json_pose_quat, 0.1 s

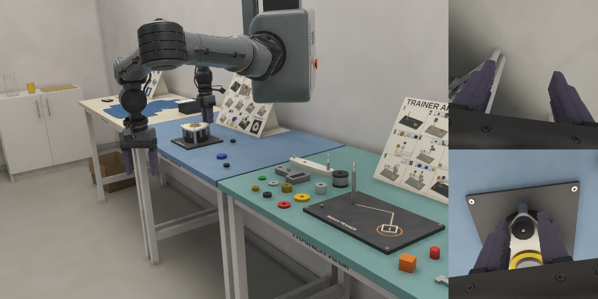R 450 -557 96, 0 1 -100, -74 67 1, 35. L 380 340 172, 0 0 -100, 100 -1 0, 67. Base. Camera -188 1470 601, 26 -92 -30, -97 -25 -7
{"right": {"position": [0.450, -0.557, 0.096], "rotation": [0.000, -0.407, 0.913, 0.003], "gripper": 0.035}, "left": {"position": [0.380, 0.340, 0.172], "rotation": [0.001, 0.710, 0.705, 0.000], "gripper": 0.067}, "base": [0.000, 0.000, 0.000]}

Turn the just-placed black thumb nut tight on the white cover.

{"right": {"position": [0.450, -0.557, 0.097], "rotation": [-0.001, -0.623, 0.782, 0.000]}, "left": {"position": [0.379, 0.340, 0.172]}}
